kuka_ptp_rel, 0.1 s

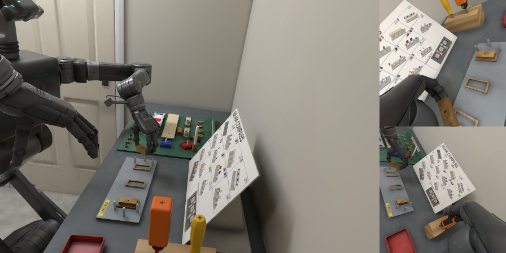R joints 110 55 -70 70 108 -93 -28, 520 -343 327, 0 0 -100, 63 78 0, 96, tips 15 -12 123, 21 106 124, 4 106 125, -13 107 122, -28 104 102. L joints 92 40 -85 114 60 -72 56, 486 81 105, 0 0 -100, -93 37 0, 49, tips 16 -13 124, 24 -76 125, 7 -77 125, -10 -43 56, -22 -42 51. Torso joints 267. Base. Camera 846 -651 593, -23 87 -43, 94 31 11

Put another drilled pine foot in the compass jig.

R: PTP_REL {A1 -0.13, A2 0.08, A3 -0.02, A4 0.10, A5 0.01, A6 0.10, A7 -0.02}
L: PTP_REL {A1 -0.03, A2 -5.49, A3 -0.69, A4 -3.21, A5 -2.07, A6 -4.45, A7 7.40}
L: GRIP(33.9)
